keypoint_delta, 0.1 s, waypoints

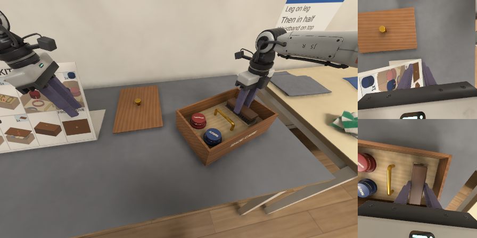R 267 390 441, 0 100 0, 87 0 49, 43. L -356 315 350, 17 98 4, 24 0 -97, 30. Base. Head 0 46. Camera 474, 0 72 69, 100 0 0

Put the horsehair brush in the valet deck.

R500511500509499505491499495 L501500500499500501499500501 B500500500 E499499
